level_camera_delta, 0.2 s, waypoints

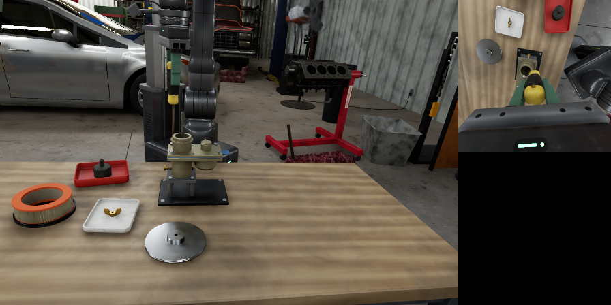R -125 138 768, 0 100 0, -38 0 92, 32. Base. Camera 439, 3 39 92, 100 -7 0

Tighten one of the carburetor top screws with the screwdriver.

R498499501500442500490 B500500500
